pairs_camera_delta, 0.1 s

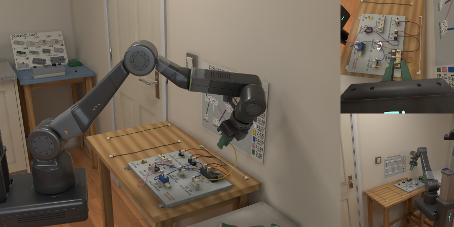R 185 104 1365, -31 63 71, 79 -24 56, 17. Base. Camera 723, -1 -94 -34

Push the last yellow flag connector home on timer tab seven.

position x=-14 y=+44 z=+12 rotation rx=+11.0 ry=+3.1 rz=+9.2 grip=-17 | base forward=+0 left=+0 turn_left=+0.0
